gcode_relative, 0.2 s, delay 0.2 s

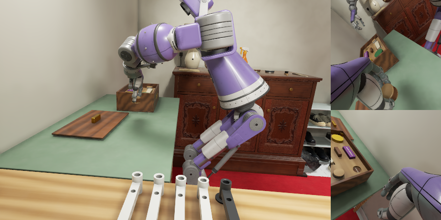R 400 -340 956, 0 1 -100, 88 47 0, 26, tips 15 26 124, 24 67 125, 6 68 125, -10 40 66. L 368 284 875, 11 -4 -99, -3 100 -4, 27, tips 15 -26 124, 24 -69 125, 6 -67 125, -10 -43 56. Base. Camera 169 1154 1072, 8 -96 -27, -99 -9 4

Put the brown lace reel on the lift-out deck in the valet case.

T1 G91 G1 X0.0 Y0.0 Z0.0 A0.0 B0.0 C0.0 S26.0
T2 G91 G1 X13.7 Y-45.9 Z5.0 A-0.2 B0.2 C-5.2 S12.8
T2 M100 (ring) 0.0 1.0 2.1
